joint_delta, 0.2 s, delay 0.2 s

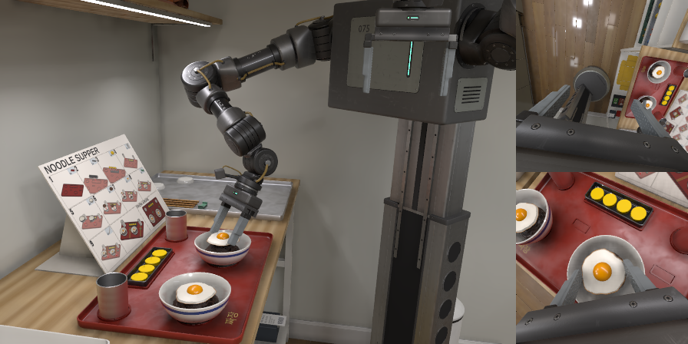R joints 71 26 -119 114 -54 -62 -13, 457 -183 878, 52 1 -85, 2 -100 0, 75. L joints 138 39 -107 139 -70 34 -128, 359 236 1274, 0 0 -100, 66 -75 0, 110. Torso joints 880. Base. Camera 979 696 1324, -56 -79 -26, -82 57 2

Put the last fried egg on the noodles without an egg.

R499504497499513500489496 B500500500
